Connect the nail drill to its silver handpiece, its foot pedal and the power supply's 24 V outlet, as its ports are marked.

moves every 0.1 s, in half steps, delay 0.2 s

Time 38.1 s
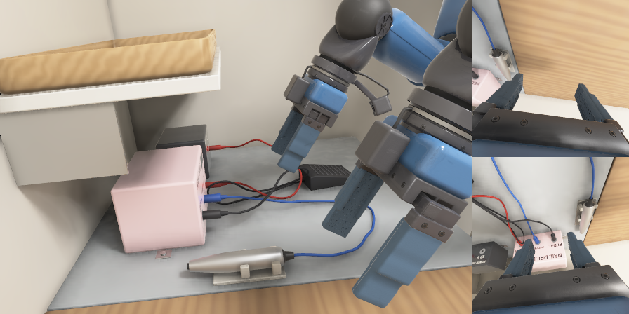C520 R513553387447585498505500400060e603527437 L521555324447585499502500400094e622534349

hold
hold
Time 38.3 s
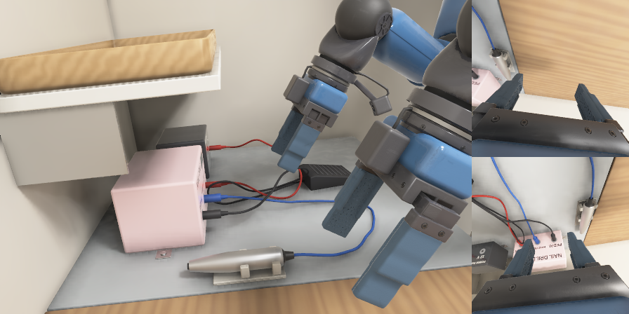C520 R513553387447585498504500400060e603527437 L521555324447585499502500400094e622534349

hold
hold
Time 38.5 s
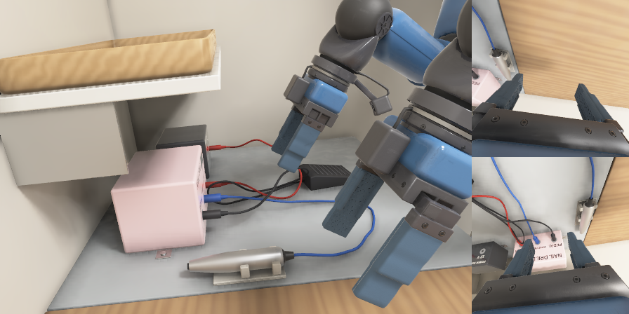C520 R513553387447585498504500400060e603527437 L521554324447585499502500400094e622534349

hold
hold
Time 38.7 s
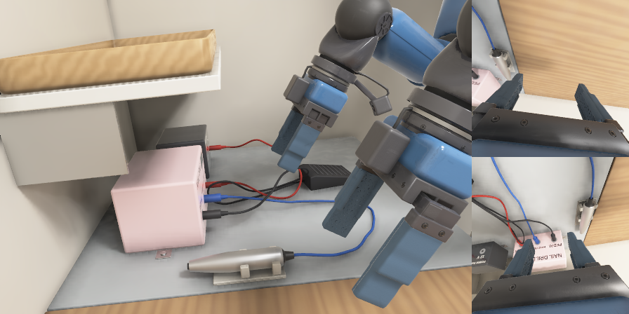C520 R513553387447585498504500400060e603527437 L521555324447585499502500400094e622534349

done
